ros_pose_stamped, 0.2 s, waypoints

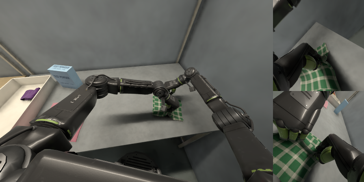R 564 -133 873, 0 0 -100, -13 99 1, 1, tips 16 30 123, 21 46 124, 3 46 125, -12 47 122, -27 49 109. L 435 -147 873, 0 0 -100, -13 99 0, 0, tips 14 -36 125, 21 -50 126, 2 -50 126, -13 -48 122, -27 -49 109. Base. Head 10 49. Camera 102 13 1413, 65 12 -75, 18 -98 0
right_pose: {position: {x: 0.5636, y: -0.1328, z: 0.8728}, orientation: {x: 0.064, y: -0.998, z: -0.003, w: 0.002}}
right_gripper: {position: 0.0009}
right_thumb: {thumb_x: 0.0158, thumb_y: 0.0302, thumb_z: 0.1233}
right_index: {index_x: 0.0211, index_y: 0.0460, index_z: 0.1242}
right_middle: {middle_x: 0.0033, middle_y: 0.0463, middle_z: 0.1251}
right_ring: {ring_x: -0.0124, ring_y: 0.0474, ring_z: 0.1220}
right_little: {little_x: -0.0273, little_y: 0.0489, little_z: 0.1092}
left_pose: {position: {x: 0.4347, y: -0.1465, z: 0.8734}, orientation: {x: -0.067, y: 0.998, z: -0.001, w: 0.002}}
left_gripper: {position: 0.0000}
left_thumb: {thumb_x: 0.0135, thumb_y: -0.0357, thumb_z: 0.1246}
left_index: {index_x: 0.0212, index_y: -0.0499, index_z: 0.1255}
left_middle: {middle_x: 0.0021, middle_y: -0.0498, middle_z: 0.1263}
left_ring: {ring_x: -0.0129, ring_y: -0.0480, ring_z: 0.1224}
left_little: {little_x: -0.0274, little_y: -0.0488, little_z: 0.1090}
base: {forward: 0.0000, left: 0.0000, turn_left: 0.000}
head: {pan: 0.181, tilt: 0.850}

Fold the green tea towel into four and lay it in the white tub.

right_pose: {position: {x: 0.5622, y: -0.1325, z: 0.8891}, orientation: {x: 0.064, y: -0.998, z: -0.003, w: 0.002}}
right_gripper: {position: 0.0000}
right_thumb: {thumb_x: 0.0208, thumb_y: 0.0730, thumb_z: 0.1013}
right_index: {index_x: 0.0174, index_y: 0.0236, index_z: 0.1112}
right_middle: {middle_x: 0.0057, middle_y: 0.0346, middle_z: 0.1180}
right_ring: {ring_x: -0.0124, ring_y: 0.0477, ring_z: 0.1220}
right_little: {little_x: -0.0271, little_y: 0.0492, little_z: 0.1092}
left_pose: {position: {x: 0.4322, y: -0.1450, z: 0.8891}, orientation: {x: -0.068, y: 0.998, z: 0.000, w: 0.001}}
left_thumb: {thumb_x: 0.0221, thumb_y: -0.0817, thumb_z: 0.0981}
left_index: {index_x: 0.0182, index_y: -0.0232, index_z: 0.1112}
left_middle: {middle_x: 0.0058, middle_y: -0.0358, middle_z: 0.1178}
left_ring: {ring_x: -0.0126, ring_y: -0.0478, ring_z: 0.1219}
left_little: {little_x: -0.0274, little_y: -0.0487, little_z: 0.1089}
base: {forward: 0.0000, left: 0.0001, turn_left: 0.000}
head: {pan: 0.178, tilt: 0.850}
